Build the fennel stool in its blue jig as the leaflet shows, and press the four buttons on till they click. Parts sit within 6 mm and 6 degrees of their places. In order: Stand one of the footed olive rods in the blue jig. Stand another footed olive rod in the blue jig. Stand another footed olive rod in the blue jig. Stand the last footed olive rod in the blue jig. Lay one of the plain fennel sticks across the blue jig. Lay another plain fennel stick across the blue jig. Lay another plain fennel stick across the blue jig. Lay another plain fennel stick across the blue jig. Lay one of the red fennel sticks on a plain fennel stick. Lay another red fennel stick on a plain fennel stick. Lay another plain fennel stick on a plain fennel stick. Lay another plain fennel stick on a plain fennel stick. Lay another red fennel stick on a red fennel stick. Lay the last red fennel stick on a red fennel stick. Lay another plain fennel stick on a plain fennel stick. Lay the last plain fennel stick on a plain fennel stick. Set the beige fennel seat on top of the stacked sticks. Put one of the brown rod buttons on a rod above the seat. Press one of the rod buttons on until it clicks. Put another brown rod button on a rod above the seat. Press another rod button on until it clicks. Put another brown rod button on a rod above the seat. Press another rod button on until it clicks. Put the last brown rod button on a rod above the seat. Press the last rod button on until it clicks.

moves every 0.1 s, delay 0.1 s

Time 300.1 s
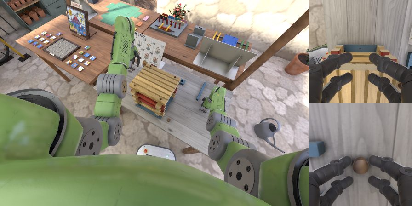C564 R605721347499600500448499414025t518479647i518520647m482520647r482480647e574624285 L464642391499600500552500585024t519520647i518480647m482480646r482521647e458592314

R499501499
hold
hold
hold
hold
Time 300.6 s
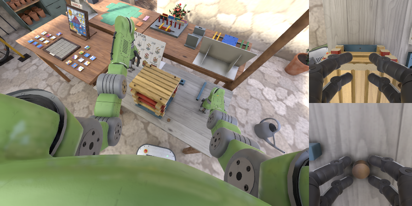C564 R605724347500600500448500414025t518479647i518520647m482520647r482480647e575623286 L464642391499600500552500585024t519520647i518480647m482480646r482521647e458592315

R500499499501500500500t500505500i500494500m500495500r500505500
hold
Rt500505500m500495500r500506500
Rt500505500i500494500m500495500r500506500
Rt500505500i500494500m500495500r500506500
Rt500505500i500494500m500495500r500506500
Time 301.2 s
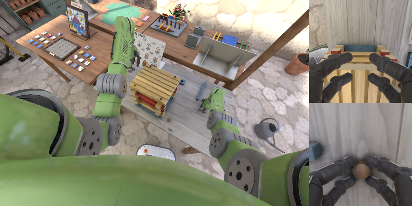C564 R605724347500600501448500414012t518486647i518514647m482515647r482486647e575623286 L464642391499600500552500585024t519520647i518480647m482480646r482521647e458592315

Rt500505500i500494500m500495500r500506500
R499499498t500505500i500494500m500495500r500506500
R499499498t500505500i500499500m500500499r500501500
Rt500503499i500494498m500495498r500506498
Rt500507497i500489495m500489496r500511495
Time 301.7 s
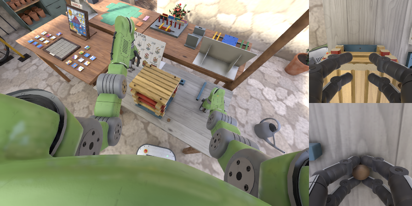C564 R605723347500600501448501414000t518493647i518508647m482509647r482493647e575624285 L464642391499600500552500585024t519520647i518480647m482480646r482521647e458592315

hold
hold
hold
hold
hold
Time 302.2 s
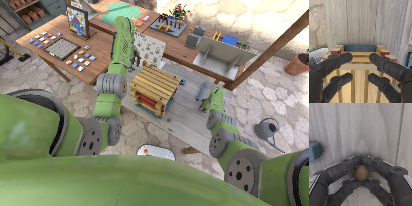C564 R605724347500600501448500414000t519494647i518506647m482504645r482498645e575624285 L464642391499600500552500585024t519520647i518480647m482480646r482521647e458592315

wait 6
R499495499
R499489499
R496481499
R490472502
R483464505
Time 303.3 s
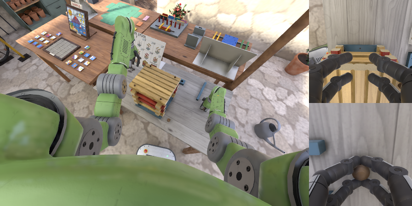C564 R604718347500600501448501414000t519494647i518506647m482504645r482498645e573626283 L464642391499600500552500585024t519520647i518480647m482480646r482521647e458592314

R477457509
R472452511
R471450511
R470450511
R469451512
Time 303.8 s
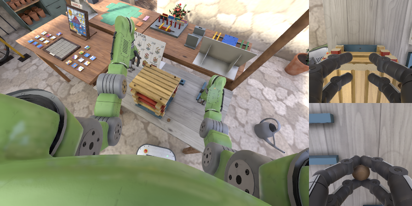C564 R591695353500600502448502414000t519494647i518506647m482504645r482498645e566627278 L464642391499600500552500585024t519520647i518480647m482480646r482521647e458592315

R469452512499499500500
R468452512
R466454513
R465455513
R463455514
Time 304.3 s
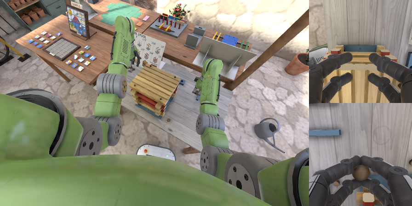C564 R574671360501600502449502414000t519494647i518506647m482504645r482498645e560621283 L464642391499600500552500585024t519520647i518480647m482480646r482521647e458592315

R461458515
R459461516
R457465517
R454471518
R451477520e479474523 Le500501502
